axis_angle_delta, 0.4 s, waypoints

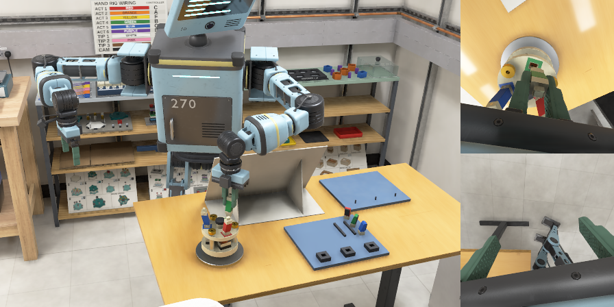R 304 -431 224, 0 -1 -100, -81 -58 1, 110. L 499 144 176, 0 0 -100, 42 91 0, 19. Base. Camera 1931 187 1074, -89 -3 -45, -4 100 2

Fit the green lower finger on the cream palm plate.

right position: 0.0 0.1 0.1; rotation: -0.05 -1.00 -0.04 0.1
left position: -0.1 -0.6 -0.7; rotation: 0.00 0.00 -1.00 4.0; gripper: 1.0
base: 0.0 0.0 0.0
